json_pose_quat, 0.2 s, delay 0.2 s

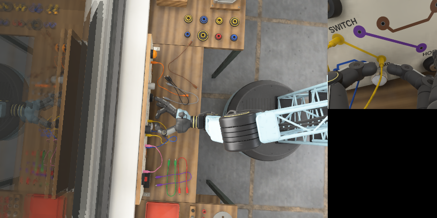R 827 56 98, 99 -2 -16, -8 -93 -36, 18, tips 0 -22 158, 30 107 170, 0 19 161, -30 106 171. Base. Camera 793 118 1467, 0 -9 -100, -100 -3 1
{"arm": {"position": [0.827, 0.056, 0.098], "rotation": [0.113, -0.747, 0.148, -0.638], "gripper": 0.018, "thumb": [0.000, -0.022, 0.158], "index": [0.030, 0.107, 0.170], "middle": [0.000, 0.019, 0.161], "ring": [-0.030, 0.106, 0.171]}, "base": [0.000, 0.000, 0.000]}

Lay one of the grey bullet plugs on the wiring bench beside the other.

{"arm": {"position": [0.812, 0.054, 0.103], "rotation": [0.131, -0.830, 0.135, -0.524], "gripper": 0.024, "thumb": [0.000, -0.025, 0.157], "index": [0.030, 0.124, 0.158], "middle": [0.000, 0.023, 0.160], "ring": [-0.030, 0.124, 0.158]}}
